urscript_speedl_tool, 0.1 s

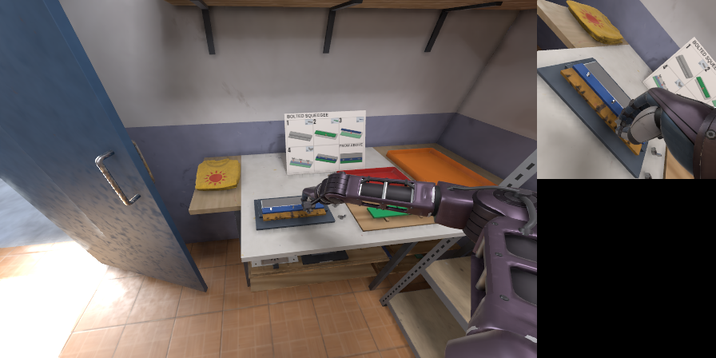R 136 471 427, 0 100 1, -28 -1 96, 6, tips 13 30 104, 20 48 105, 6 48 105, -8 36 47, -18 35 43. Base. Camera 556, 0 62 78, 100 0 0

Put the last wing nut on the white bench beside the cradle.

speedl(in_tool([-0.189, -0.118, 0.057, 0.03, -0.01, 0.29]), a=5)
rq_move(255)
set_thumb([0.000, 0.000, 0.000])
set_index([0.000, 0.000, 0.000])
set_middle([0.000, 0.000, 0.000])
set_ring([0.000, 0.000, 0.000])
set_little([0.000, 0.000, 0.000])
set_base([0.000, 0.000, 0.00])
